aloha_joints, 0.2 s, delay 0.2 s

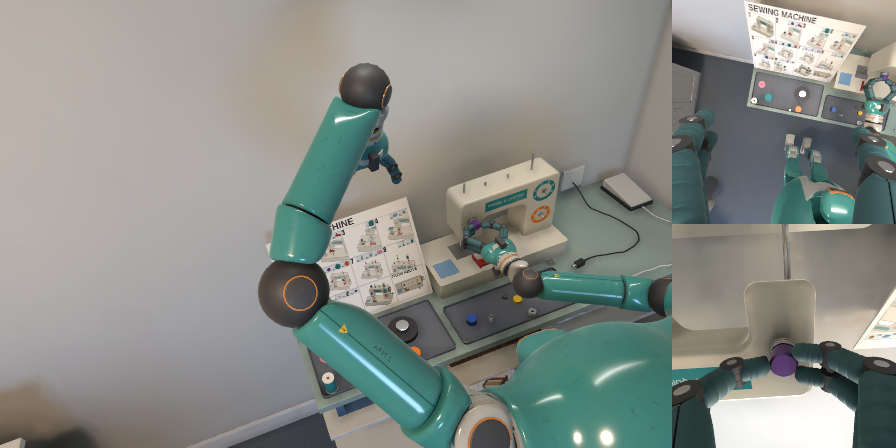R joints 44 36 -50 103 -40 -60 -5, 622 -127 199, 100 2 1, -2 100 0, 19, tips 0 -21 130, 12 15 131, -12 17 131. L joints 150 70 -91 83 -62 110 -36, 423 230 601, 27 6 -96, 14 -99 -2, 126, tips 0 75 145, 12 -74 147, -12 -74 147. Torso joints 473. Base. Camera -246 401 1136, 75 -13 -65, -30 -94 -17
[2.616, 1.216, -1.587, 1.442, -1.079, 1.920, -0.634, 1.00, 0.000, 0.075, 0.145, 0.012, -0.074, 0.147, -0.012, -0.074, 0.147, 0.767, 0.620, -0.872, 1.797, -0.701, -1.041, -0.087, 0.15, 0.000, -0.021, 0.130, 0.012, 0.015, 0.131, -0.012, 0.017, 0.131, 0.473, 0.000, 0.000, 0.000]

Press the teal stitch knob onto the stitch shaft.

[2.615, 1.216, -1.587, 1.442, -1.079, 1.920, -0.634, 1.00, 0.000, 0.075, 0.145, 0.012, -0.074, 0.147, -0.012, -0.074, 0.147, 0.767, 0.619, -0.872, 1.796, -0.701, -1.042, -0.088, 0.26, 0.000, -0.026, 0.129, 0.012, 0.025, 0.131, -0.012, 0.024, 0.131, 0.473, 0.000, 0.000, 0.000]
